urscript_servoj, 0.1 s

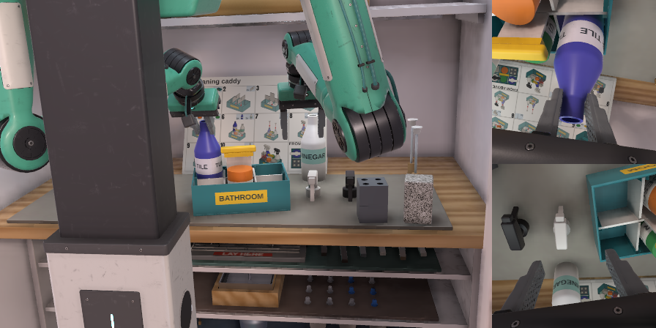R joints -4 17 -14 118 13 -94 11, 453 -231 982, 26 4 -97, -17 99 -1, 72. L joints -8 -1 -38 112 -27 -72 34, 454 5 994, 64 -5 -76, 5 100 -2, 27. Torso joints 908. Base. Camera -858 -316 1287, 95 16 -28, 15 -99 -5
servoj([-0.0682, 0.2935, -0.2462, 2.0532, 0.2250, -1.6404, 0.1839]) # right
rq_move(87) # right
servoj([-0.1423, -0.0158, -0.6708, 1.9576, -0.4752, -1.2518, 0.5970]) # left
rq_move(193) # left
set_torso([0.908])
set_base([0.000, 0.000, 0.0000])

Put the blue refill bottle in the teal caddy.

servoj([-0.1452, -0.0126, -0.6694, 1.9453, -0.4768, -1.2355, 0.6039]) # left
rq_move(255) # left
